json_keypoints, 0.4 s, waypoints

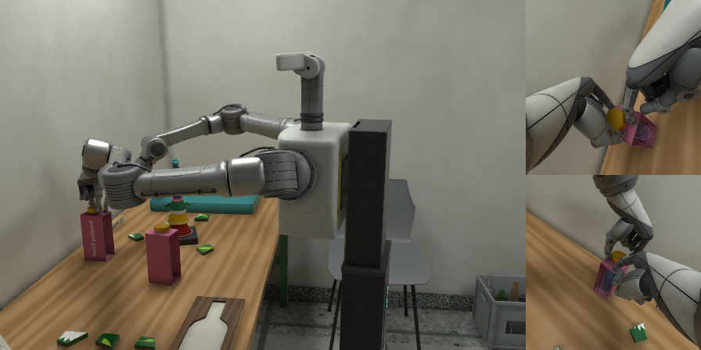R 708 -50 950, -15 25 -96, 92 40 -4, 0, tips 27 85 102, 31 118 131, 5 44 70, -11 40 64. L 795 3 962, -3 6 -100, -82 58 6, 27, tips 14 -20 134, 17 -78 135, 7 -49 68, -11 -47 60. Base. Camera -230 1355 1494, 29 -92 -26, -95 -30 -1
{"right": {"points": [725.8, -79.9, 1064.7, 699.0, -54.0, 950.2, 717.4, -46.0, 949.4], "thumb": [27.2, 85.2, 101.6], "index": [31.2, 117.8, 131.0], "middle": [5.4, 43.7, 70.4], "ring": [-11.1, 40.3, 63.5]}, "left": {"points": [799.2, -3.9, 1081.4, 776.2, 16.8, 963.1, 814.4, -10.2, 960.2], "thumb": [13.6, -20.3, 133.9], "index": [16.8, -78.3, 135.2], "middle": [7.1, -48.6, 67.5], "ring": [-10.8, -46.6, 60.4]}, "base": [0.0, 0.0, 0.000]}

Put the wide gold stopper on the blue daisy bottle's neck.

{"right": {"points": [726.3, -79.3, 1064.4, 699.0, -53.7, 950.0, 717.3, -45.8, 949.1], "thumb": [27.3, 84.9, 101.8], "index": [30.2, 116.8, 132.0], "middle": [6.0, 43.3, 70.4], "ring": [-11.1, 40.8, 64.0]}, "left": {"points": [799.0, -2.8, 1080.5, 775.8, 17.4, 962.0, 815.2, -10.4, 959.4], "thumb": [13.6, -19.3, 133.9], "index": [16.8, -79.5, 135.2], "middle": [7.1, -47.6, 68.9], "ring": [-10.8, -45.9, 60.7]}, "base": [-0.3, 0.5, 0.001]}
